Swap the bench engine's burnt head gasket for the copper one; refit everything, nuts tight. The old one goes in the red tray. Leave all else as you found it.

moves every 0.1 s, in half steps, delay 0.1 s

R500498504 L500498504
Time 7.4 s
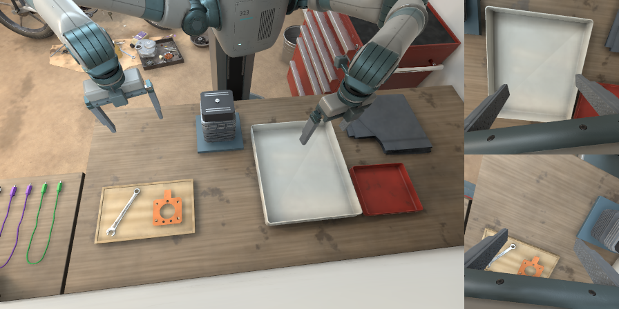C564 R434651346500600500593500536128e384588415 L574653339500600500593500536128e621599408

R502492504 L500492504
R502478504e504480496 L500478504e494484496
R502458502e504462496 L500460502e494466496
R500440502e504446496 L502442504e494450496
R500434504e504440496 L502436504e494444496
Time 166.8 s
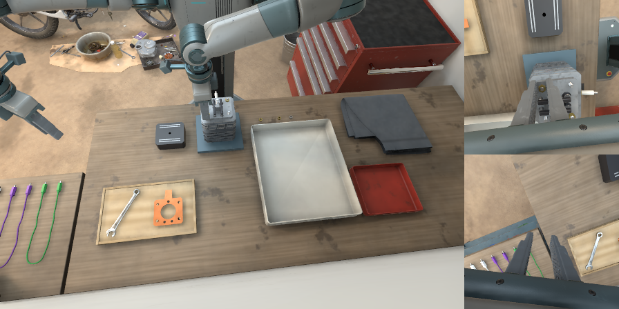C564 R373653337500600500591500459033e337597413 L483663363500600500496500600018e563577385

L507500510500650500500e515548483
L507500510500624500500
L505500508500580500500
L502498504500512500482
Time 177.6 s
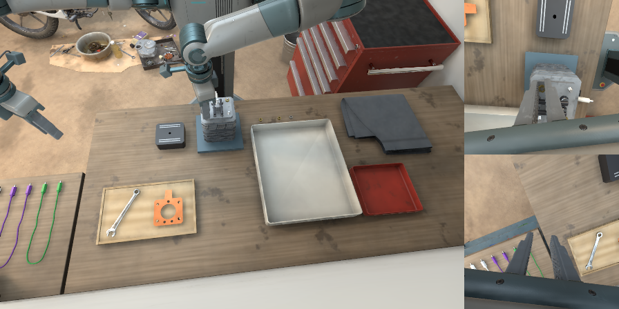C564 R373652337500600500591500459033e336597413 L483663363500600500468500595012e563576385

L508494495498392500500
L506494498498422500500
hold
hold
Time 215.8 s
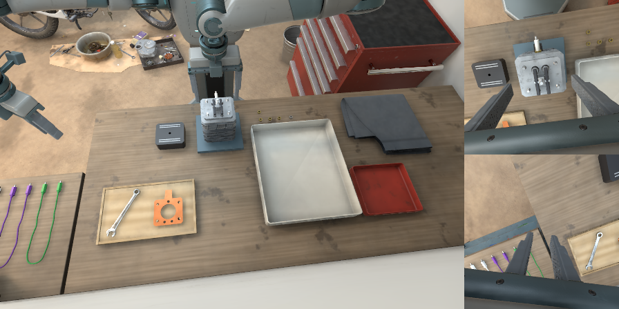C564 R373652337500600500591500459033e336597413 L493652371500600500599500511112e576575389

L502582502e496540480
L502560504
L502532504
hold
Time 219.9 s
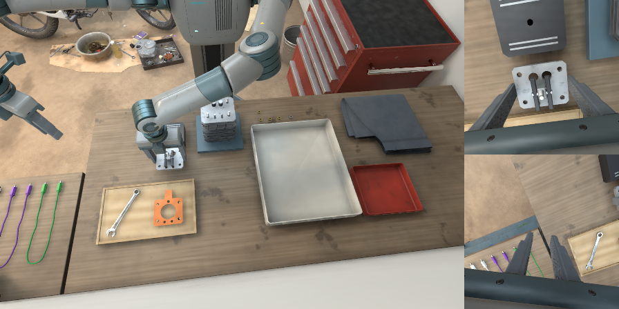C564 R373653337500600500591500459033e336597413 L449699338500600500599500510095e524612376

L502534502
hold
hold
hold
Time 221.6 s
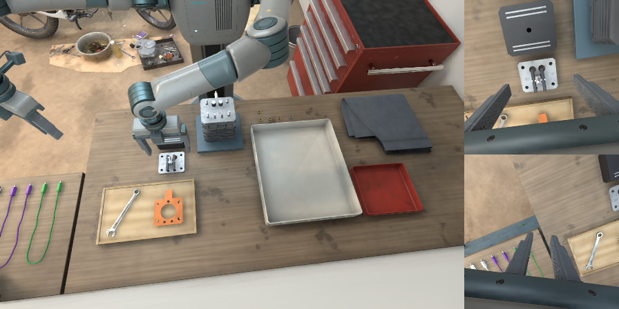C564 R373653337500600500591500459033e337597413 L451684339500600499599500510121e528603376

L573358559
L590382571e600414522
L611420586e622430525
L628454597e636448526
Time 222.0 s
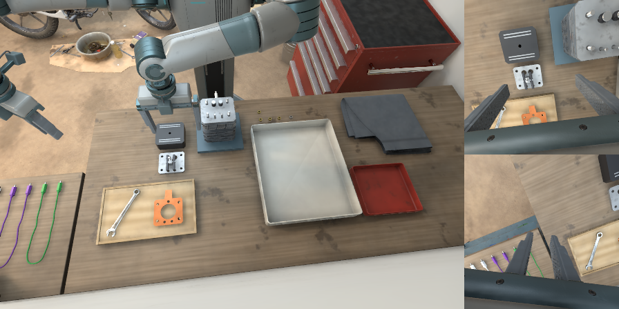C564 R373653337500600500591500459033e337597413 L463658349500600499600500510127e541586379

L636480604e645466529
L636494604e641476533
L615500590
L586500570
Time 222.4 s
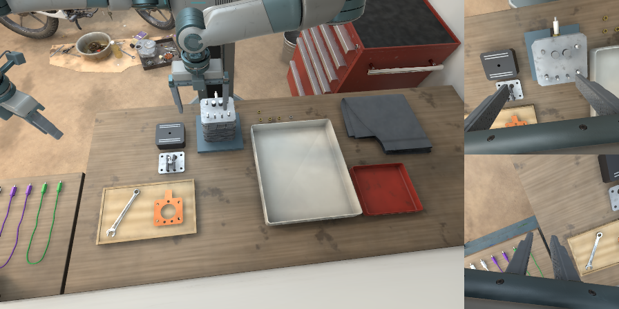C564 R374652337500600500591500459033e337597413 L484655364500600498600501510127e564578385

L551500544
hold
L511502509502498500500
hold
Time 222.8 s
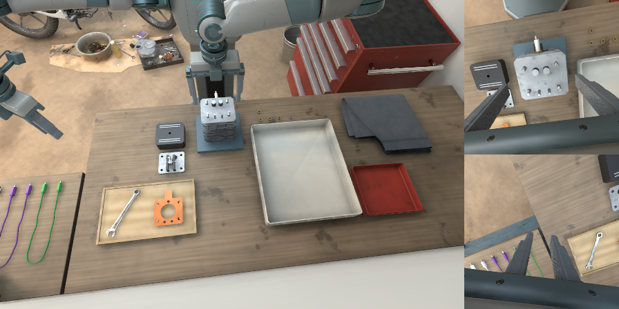C564 R373653337500600500591500459033e336597413 L493655371500600499599500510127e576577388

hold
hold
L502512502
L502528502
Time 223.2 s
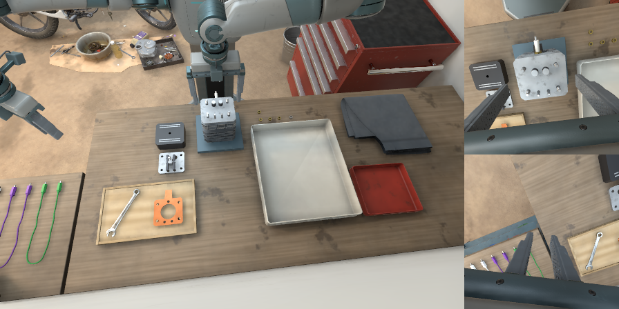C564 R373653337500600500591500459033e336597413 L493655371500600500599500511127e576577388

L502556502
L502578502
L500590504e490548477
L502586504
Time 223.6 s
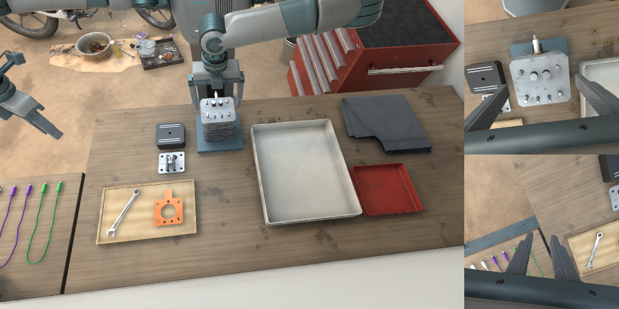C564 R373653337500600500591500459033e337597413 L493664371500600500599500511127e576581386

L500564504
L502542504500500500500
L502520502
hold
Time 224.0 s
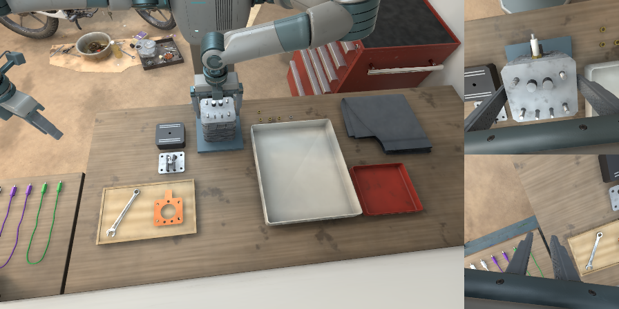C564 R373653337500600500591500459033e336597413 L493675371500600500599500511127e575587384

hold
hold
hold
L502498502500500500475
hold
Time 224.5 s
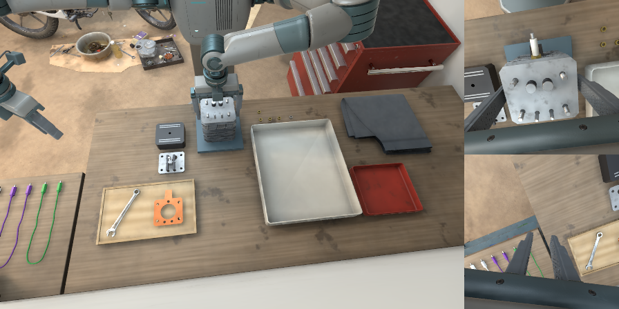C564 R373653337500600500591500459033e336597413 L493675371500600500599500511127e575588383

hold
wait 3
L500492502
L500480502
L500456504
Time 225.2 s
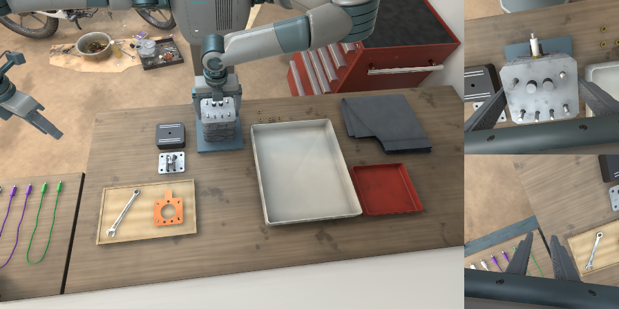C564 R373653337500600500591500459033e336597413 L493675371500600500599500511119e575588383

L502430502
L502410504e504452520
L500398504e502448522
L500408504e500454520
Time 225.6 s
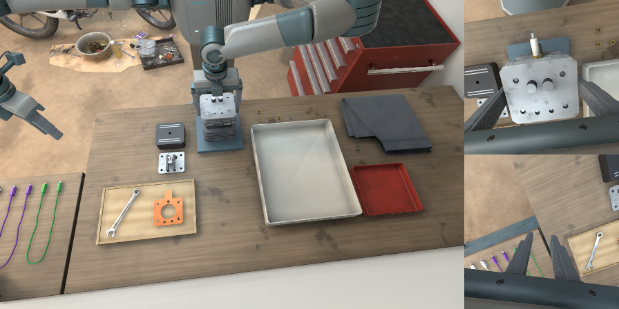C564 R373653337500600500591500459033e336597413 L493668371500600500599500511119e576584385

L500428502e499468514
L502456502e499482508
Le498494502
hold
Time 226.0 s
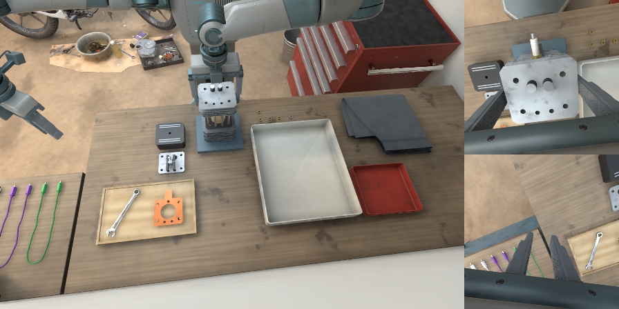C564 R373653337500600500591500459033e336597413 L493656371500600500599500511119e576578388

hold
hold
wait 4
L502486496
L505478484
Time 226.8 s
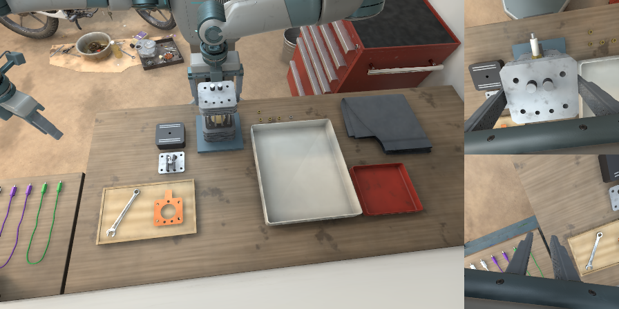C564 R373653337500600500591500459033e336597413 L493655371500600500599500511119e576577388

L509472455
L514474425e491510493
L520482398e489518489
L523488380e483524483
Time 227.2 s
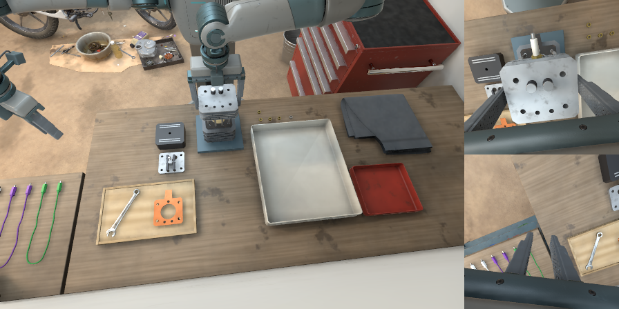C564 R373652337500600500591500459033e336597413 L494652363500600501599500511119e576578388

L525492374e474528480
L524496372e468532476
L523514382e464540475
L520536394e464548473
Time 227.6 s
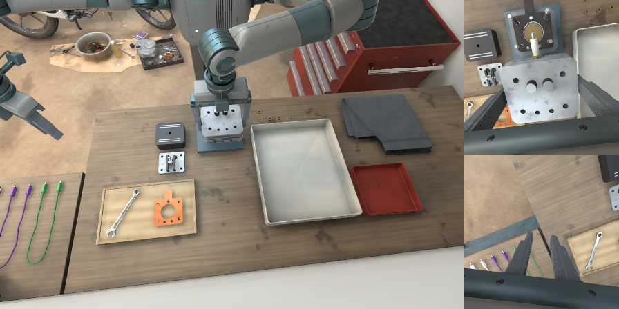C564 R373653337500600500591500459033e336597413 L498652342500600501599500511119e573582385

L516568417e470558472
L513592437e478566474
L509612457e484572475
L508622469e486576477
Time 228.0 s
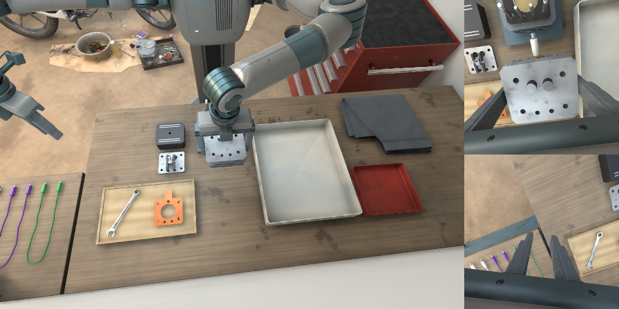C564 R373653337500600500591500459033e336597413 L500662329500600501599500511119e568591381

L506624475498502500500e488580479
L506624475e482582479
L504618480e483578483
L503610486e481574485
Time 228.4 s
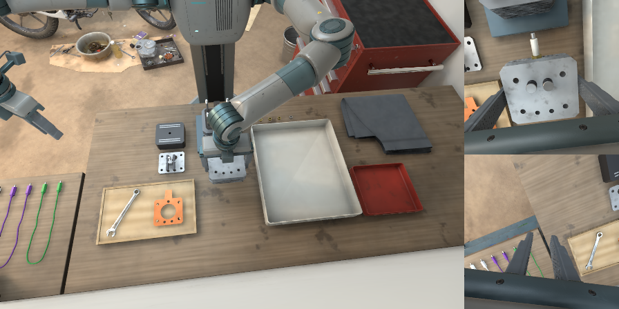C564 R373653337500600500591500459033e336597413 L501685323500600500599500510119e567603377

L503590492e483558489
L502568498e485550491
L502542500e488530495
L500522502
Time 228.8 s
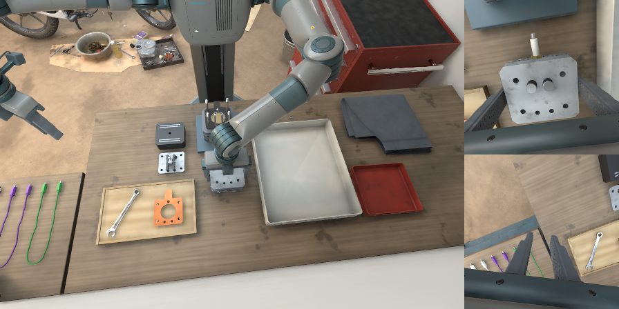C564 R373653337500600500591500459033e336597413 L501701321500600500599500510119e565613375

hold
hold
hold
L502500504500500500510
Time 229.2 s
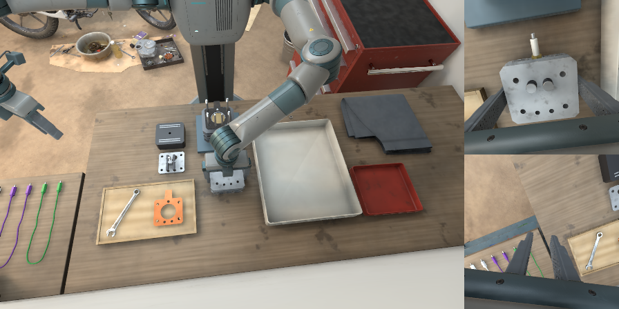C564 R373653337500600500591500459033e336597413 L501703321500600500600500510119e565615375

hold
hold
hold
L502492502
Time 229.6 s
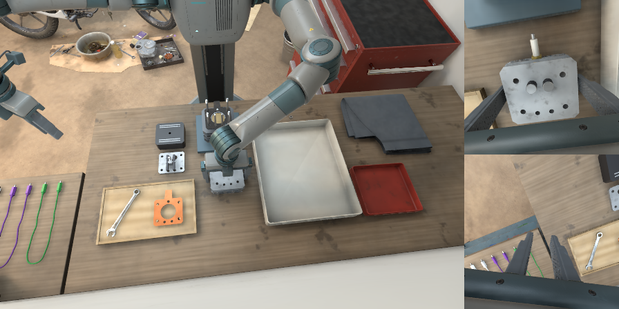C564 R373652337500600500591500459033e336597413 L501703322500600500600500510128e565615375

L502478502
L502450504
L502414506
L499382516
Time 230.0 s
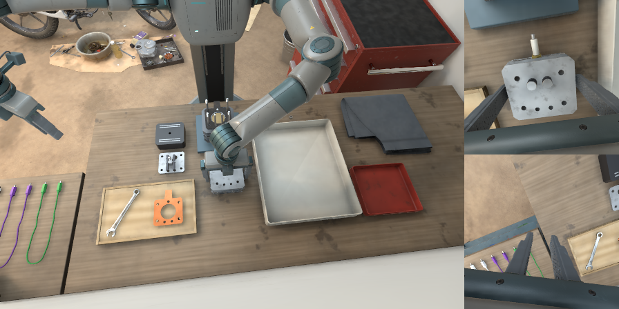C564 R373653337500600500591500459033e336597413 L501701321500600500600500510128e565614375

L496360530
L494354551500500500483e513410519
L491352567
L490360583
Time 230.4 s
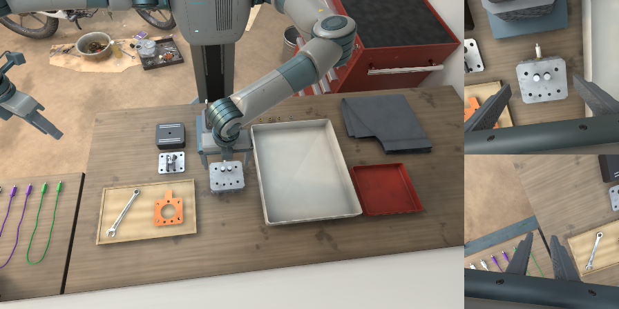C564 R373653337500600500591500459033e336597413 L500678326500600499600500510111e568602378

L487370593
L484396612
L480430630e522438528
L479462646502498500500e522450526
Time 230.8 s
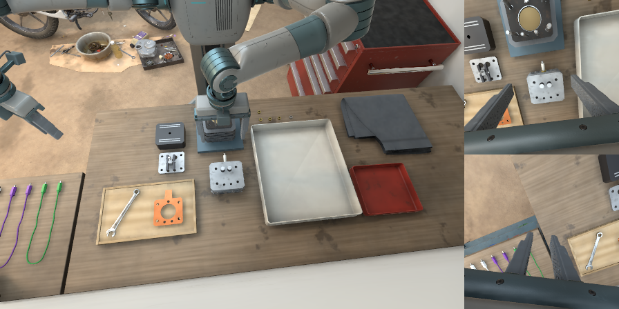C564 R373653337500600500591500459033e336597413 L498658341500600499600500510111e572587383

L478484654e518458523
L481494642e511470517
L485498615e505478512
L490500579
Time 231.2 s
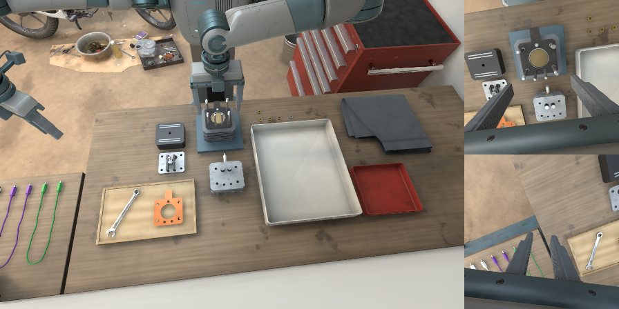C564 R373652337500600500591500459033e336597413 L494655362500600499599500511111e576579387

L493502545
hold
L501500508
hold
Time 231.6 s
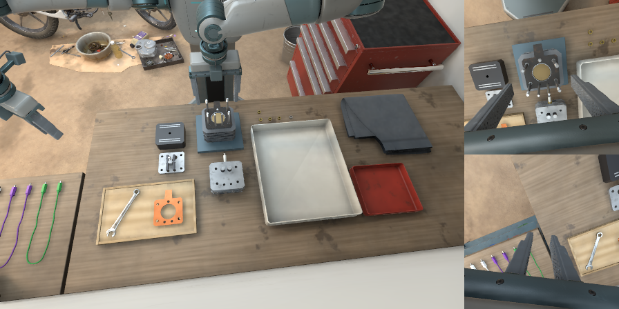C564 R373653337500600500591500459033e337597413 L493655372500600500599500511111e576577388

L502498504
L502500504
L502514502
L502534502
L502566502
L500592504
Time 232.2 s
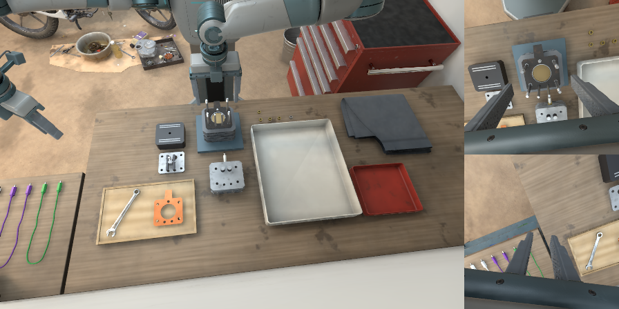C564 R373652337500600500591500459033e336597413 L493657372500600500599500511111e576578388

L500606504e494556474
L502602504
L502578504
L502552504
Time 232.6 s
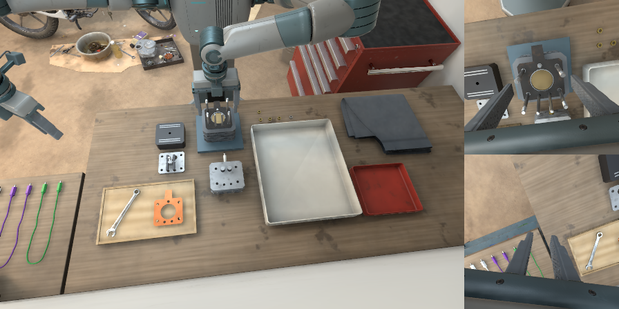C564 R373653337500600500591500459033e336597413 L493673372500600500599500511111e575586384

hold
L502510502
hold
hold
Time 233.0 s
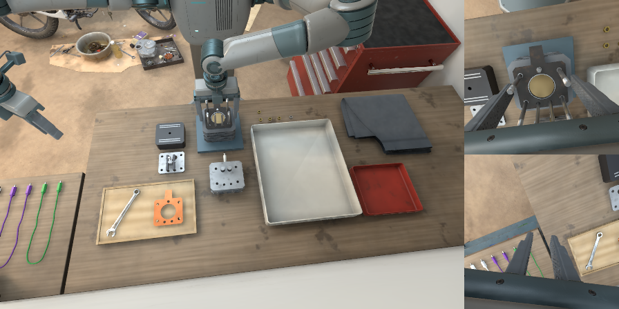C564 R373653337500600500591500459033e336597413 L493679372500600500599500511111e574590382

hold
L502498502500500500479
hold
hold
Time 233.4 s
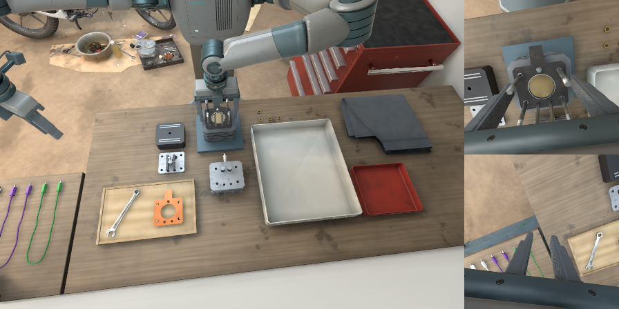C564 R373653337500600500591500459033e336597413 L493679372500600500599500511095e575590382

hold
hold
L500498502500500500494
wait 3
L502492504
L502480504
L502456502
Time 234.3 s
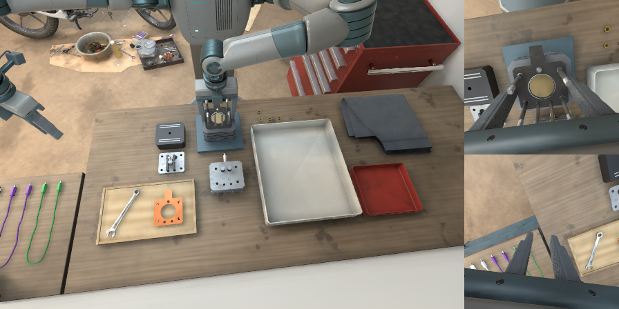C564 R373653337500600500591500459033e336597413 L493679372500600500599500511095e574590382

L502434502
L502414502
L502406504e504452520
L500416504e502454520
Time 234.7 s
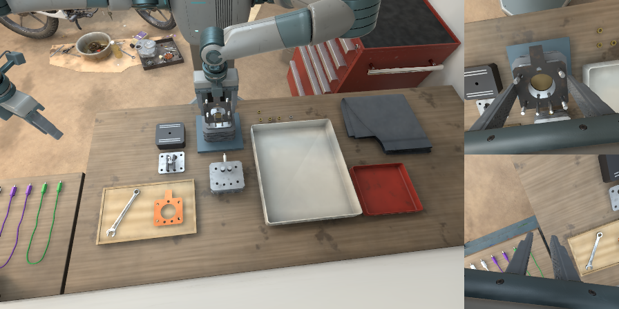C564 R373653337500600500591500459033e336597413 L493669372500600500599500511095e575586384

L502436504
L500462502
L502480502
L502492502
